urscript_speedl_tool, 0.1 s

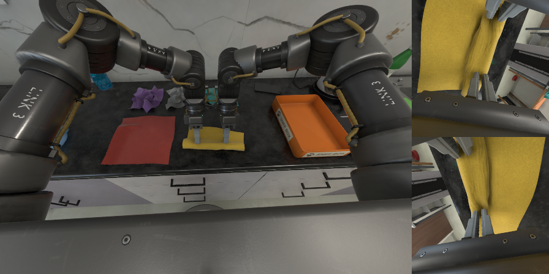R 83 483 314, 2 88 -47, -2 47 88, 8. L -35 481 309, 2 88 -48, 3 -48 -88, 8. Base. Head -3 56. Camera 518, 0 83 56, 100 0 0

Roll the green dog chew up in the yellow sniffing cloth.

speedl(in_tool([-0.001, 0.023, -0.006, 0.00, 0.00, 0.00]), a=5) # right
rq_move(235) # right
speedl(in_tool([0.001, -0.023, -0.009, 0.00, 0.00, 0.00]), a=5) # left
rq_move(234) # left
set_base([0.000, 0.000, 0.00])
set_head([0.00, 0.00])
